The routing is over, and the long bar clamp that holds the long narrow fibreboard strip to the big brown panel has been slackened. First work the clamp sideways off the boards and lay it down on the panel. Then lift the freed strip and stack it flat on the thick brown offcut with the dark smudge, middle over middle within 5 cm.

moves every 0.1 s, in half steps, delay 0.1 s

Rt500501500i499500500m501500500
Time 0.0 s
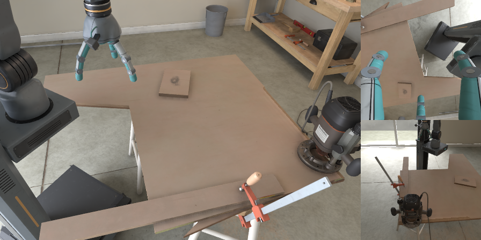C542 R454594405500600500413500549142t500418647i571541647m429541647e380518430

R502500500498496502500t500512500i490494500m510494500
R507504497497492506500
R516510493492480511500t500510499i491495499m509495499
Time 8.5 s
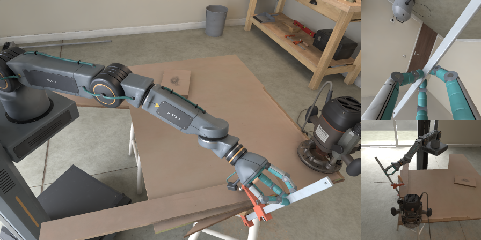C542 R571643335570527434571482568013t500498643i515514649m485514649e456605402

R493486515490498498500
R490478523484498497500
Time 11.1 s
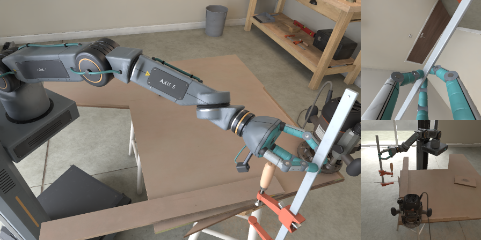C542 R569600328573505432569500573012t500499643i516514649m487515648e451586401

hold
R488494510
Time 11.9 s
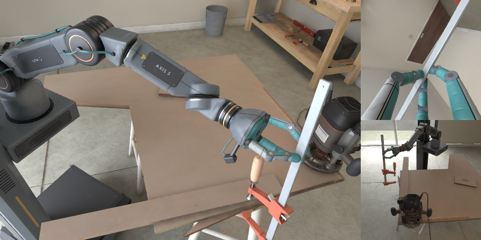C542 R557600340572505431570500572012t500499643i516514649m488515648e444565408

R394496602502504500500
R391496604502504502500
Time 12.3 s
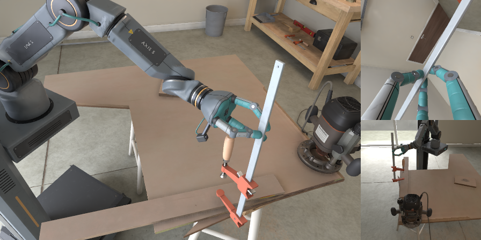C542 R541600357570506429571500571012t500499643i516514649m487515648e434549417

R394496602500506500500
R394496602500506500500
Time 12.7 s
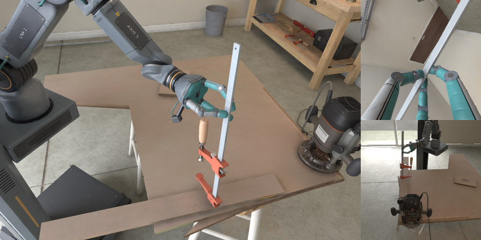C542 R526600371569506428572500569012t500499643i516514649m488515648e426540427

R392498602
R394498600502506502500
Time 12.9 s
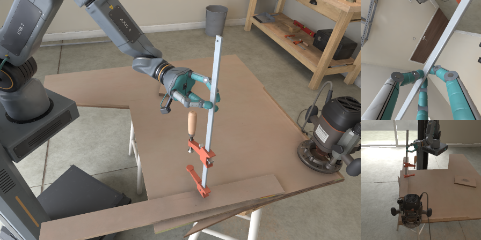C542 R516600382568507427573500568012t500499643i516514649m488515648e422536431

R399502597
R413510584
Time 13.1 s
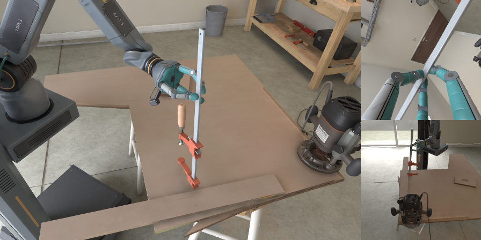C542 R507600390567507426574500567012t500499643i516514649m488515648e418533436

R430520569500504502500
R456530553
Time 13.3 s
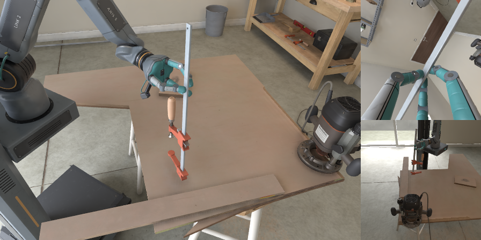C542 R501601396567508426574500567012t500499643i516514649m488515648e415531439

R481538545497502504500
R509538552492498509500
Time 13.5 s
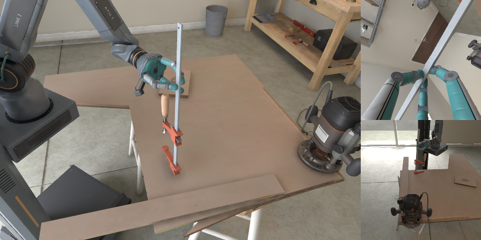C542 R499604400566508425575501566012t500499643i516514649m488515648e417532442

R528534568487494516500
R544526592480490521500
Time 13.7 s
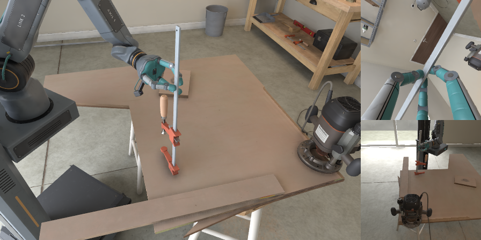C542 R500607403566508426574504567012t500499643i516514649m487515648e420535445

R555524610477488524500
R563528619475486528500
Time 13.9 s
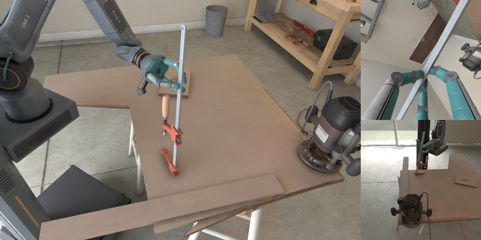C542 R505608413569507428571514569012t500499642i515514649m487515648e422537449

R567532624472484529500
R565538624470484531500
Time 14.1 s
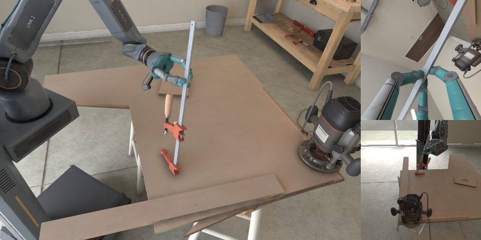C542 R511611423571507430567524570012t500499642i515514649m487515648e425540454

R563542623470484531500
R561550621468484531500
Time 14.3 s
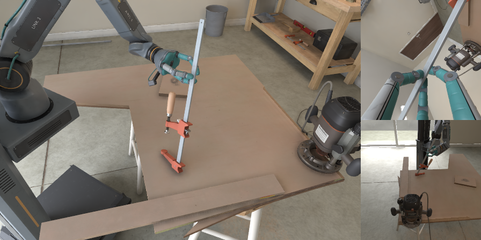C542 R517613433573507432561535571012t500499643i514515649m487515648e428545459

R560556615468484531500
R559564609468484531500
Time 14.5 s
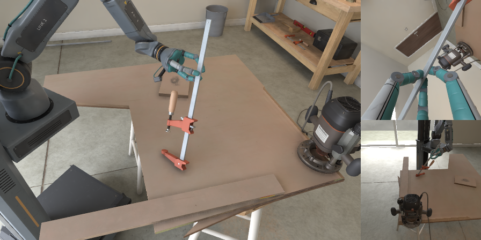C542 R522618442576507435555546569012t500499643i515515649m488515647e431550464

R556570604466484532500
R553578597466482532500
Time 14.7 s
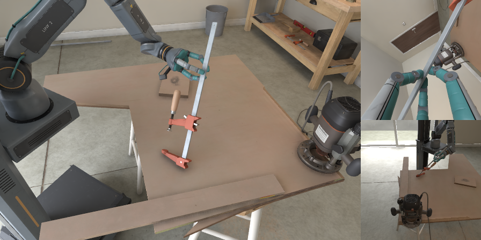C542 R526621449577508437550554568012t500499643i515515649m488515647e434556469

R550584591466482532500
R548590584466482532500
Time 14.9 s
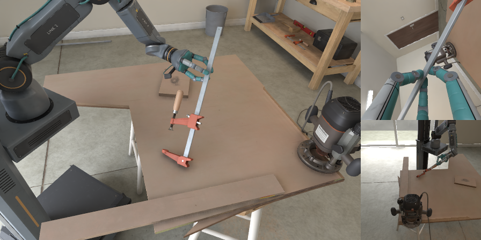C542 R531628457579509440541565564012t500499643i515515649m488515647e437562473

R547594578466482532500
R543598573465480534500
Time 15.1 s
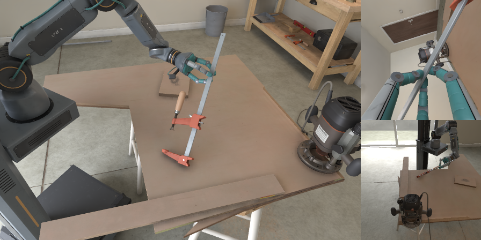C542 R535635463581511443532574560012t500499643i515515649m488515647e440569477

R540602568467480535500
R535608563467478535500
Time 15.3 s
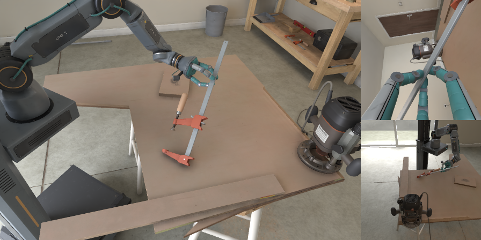C542 R539643469583513446522582554012t500499643i515515649m488515647e443576479

R530610556469478535500
R525612551471478535500
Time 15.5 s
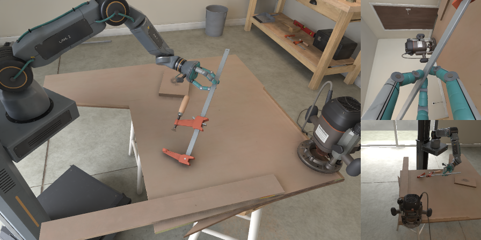C542 R543655476585518450507589545012t500499643i515515649m487515648e444583482

R520610544473478536500
R515608539475478536500
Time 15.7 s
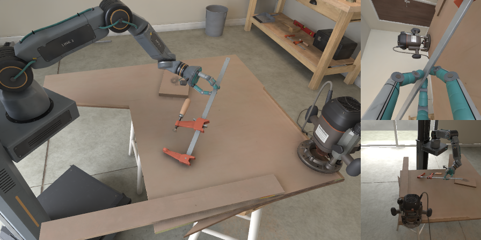C542 R544662479585522453499592540012t500499642i515515649m487515648e446590483

R512602533479478535500
R510592524484480532500
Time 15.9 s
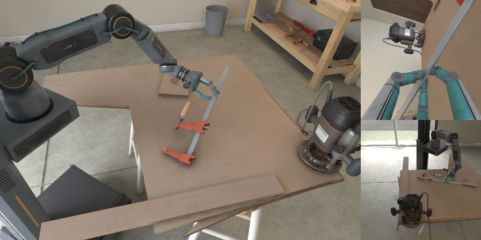C542 R546673483585529457484593532012t500500642i514516649m487515648e447596484

R507580518487482528500
R504564511489484524500
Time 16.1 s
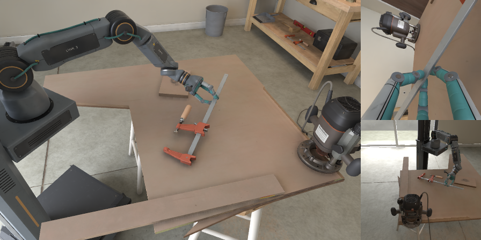C542 R547679484585533459477593528012t500500642i514516649m487516648e448600484

R502550509492486521500
R501534504495490515500
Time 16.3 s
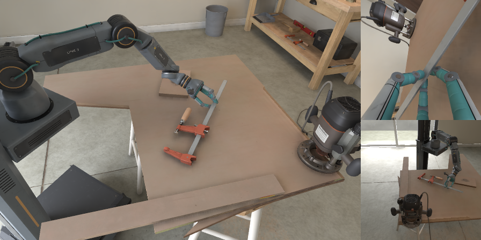C542 R547686485584539462468592523012t500500642i514516649m487516648e449602483

R501522504498494510500
hold
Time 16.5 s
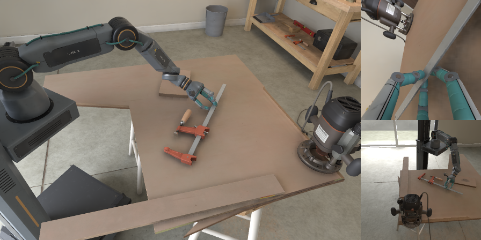C542 R547688486583541463465591522012t500500642i514516648m487516648e449604483

hold
R498498500
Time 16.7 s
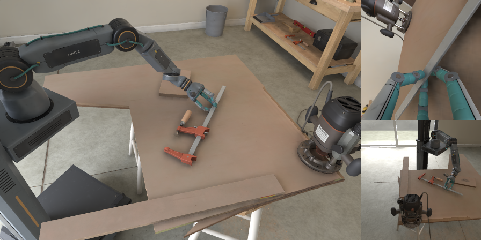C542 R547689486583542463464591522012t500501642i514516648m487516648e449604483

hold
hold
hold
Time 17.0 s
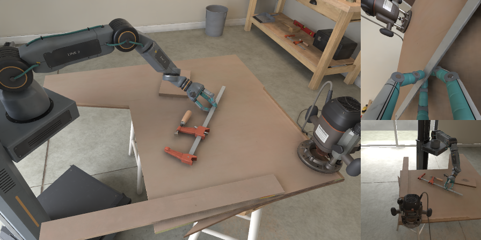C542 R547689486583542463464591522012t500500642i514516648m487516648e449604483

R498496498502496502500
R499496496
hold
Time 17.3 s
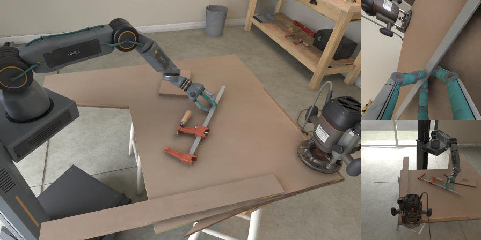C542 R547689486583543464463590521012t500501642i514516648m487516648e449604483

hold
hold
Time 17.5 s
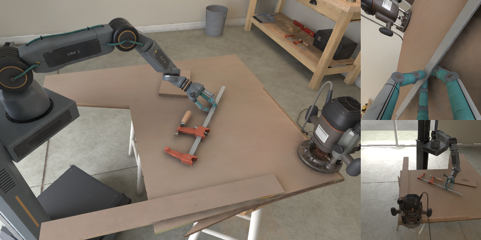C542 R547689486583543464463590521012t500501641i514516648m487516648e449603483

R500496498502500502500t500510494i496490497m503490497
R502498498503500507500t500503498i499496499m501497499
R505498497506500513500t500499500i501500500m499500500
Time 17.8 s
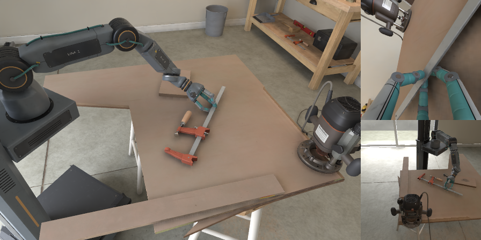C542 R547689486582544464462590522014t500501641i514517648m487517648e449603483

R507498495508500522500t500496501i503501500m497501500
R507496495513500529500t500494501i505501500m495501500
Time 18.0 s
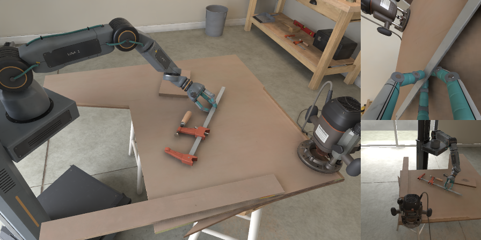C542 R548690485580548465458588523016t500499642i514519648m486519649e450602482

R505496495514500533500t500480503i509500498m492500498
R503496496517500538500t500481504i510497498m492498498
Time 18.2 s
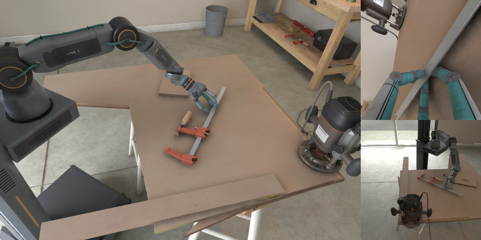C542 R548690485577554466452584526020t500496642i516519648m484520648e450600480

R503496496517500540500i509496498m493497498
R500494500519500542500i506496499m495495499
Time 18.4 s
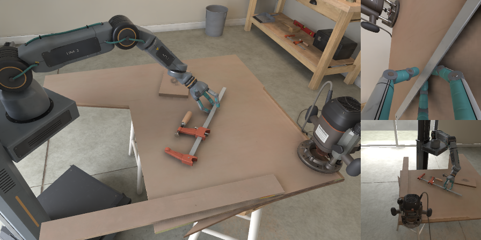C542 R549690484569566469442575531036t500480646i523518646m478519646e451598478

R498494502519498542500t500498501i504494499m496493499
R493492503519498540500i502493499m497492499
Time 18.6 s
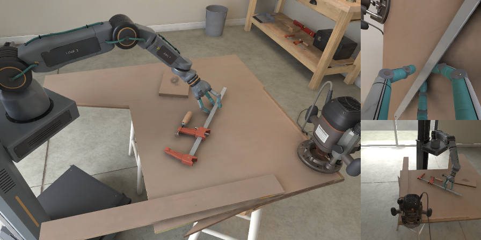C542 R549690485563572471436569533038t500479646i525517646m477518646e452598475

R489490506517498538500i501493499m498492499
R484482507516500533500i499495500m499493499
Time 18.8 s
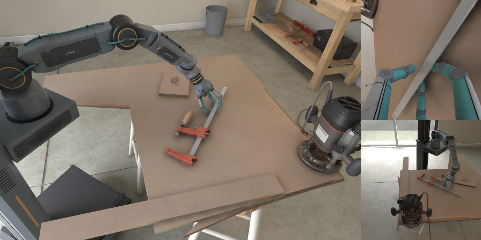C542 R548690485555580476429560537038t500478646i526513646m475514646e453598473

R482472509513500531500i498496500m501495500
R482454509512498525500i497497500
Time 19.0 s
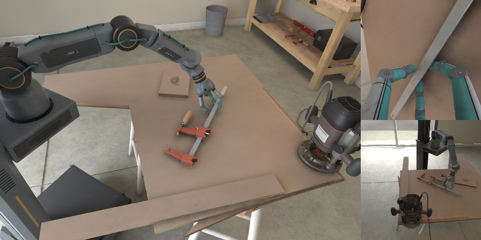C542 R547689485547586479424552539037t500478647i526511646m474511646e453597472

R482444507509498520500i495501501m504501501
R489446504507498516500i497503501m504504501
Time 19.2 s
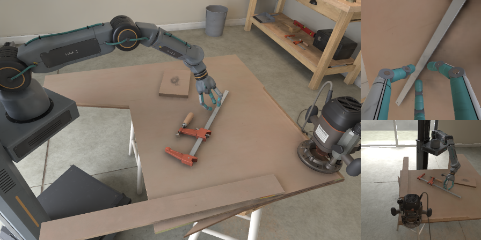C542 R545685487540590483420544540033t500478647i524509646m476509646e453595471

R492456501504500511500t500508497i489498496m512499496
R496472499t500499500i497501500m503501500
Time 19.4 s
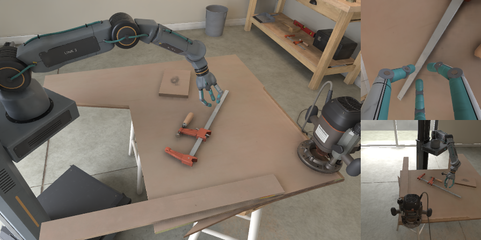C542 R544682487538591484418541541032t500478646i522511647m478511646e453594470

hold
Ri503502502
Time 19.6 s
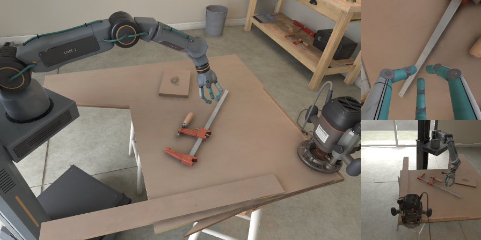C542 R544680487536592485418539541024t500480646i518510645m482510645e453593470

hold
R498498500
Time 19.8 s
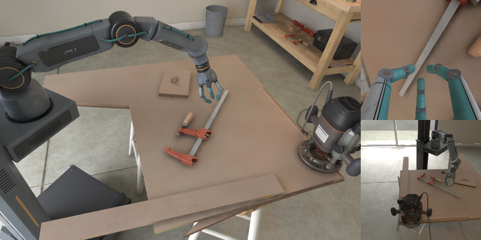C542 R544679487536592485418539541030t500477646i520511646m480511646e453593470

hold
R495496493500502500500t500488500i511506500m489506500
R494490479502504502500t500476500i521512500m479512500
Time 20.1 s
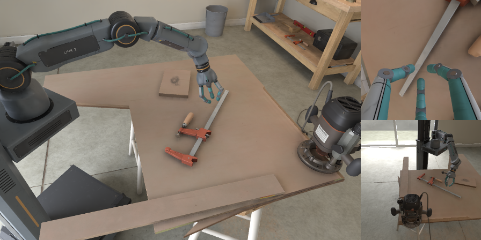C542 R544679487536592484418539541041t500470647i524514647m476514647e453593470

R486484453501508506500t500467500i529517500m470517500
R480476419502514511500t500463500i533519500m467519500
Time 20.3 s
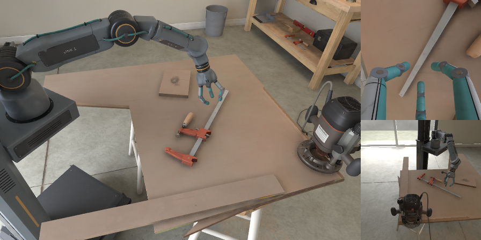C542 R543678483534593484418538543084t500449647i542525647m457524647e453591469

R470470387504522513500t500469500i530517499m470518499
R461466357505528515500t500482500m480512499
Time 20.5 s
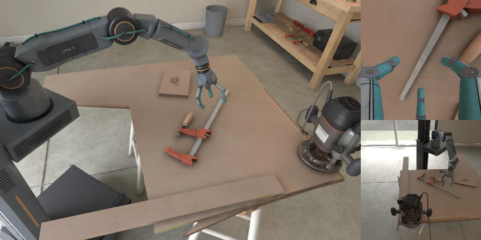C542 R540676473530594483420534549127t500428647i562536647m438536647e453586464

R454466341507532516500t500490499i510506499m490506499
R450470332507532516500t500494499
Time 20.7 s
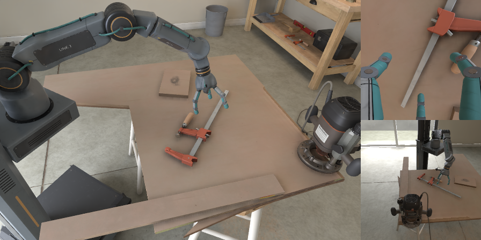C542 R536673460524595483423530557139t500423647i567539646m432539646e453580458

R446474327507534516500
R443480327507534516500t500499500
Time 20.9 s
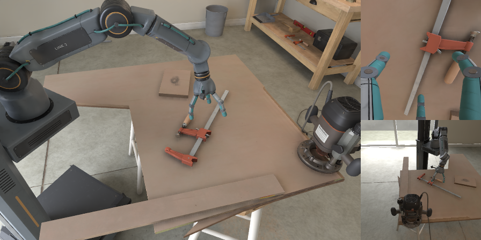C542 R533672450520596483426526562142t500420646i568539647m432539646e452574450

R440484328508534514500t500501500
R438486328508532512500
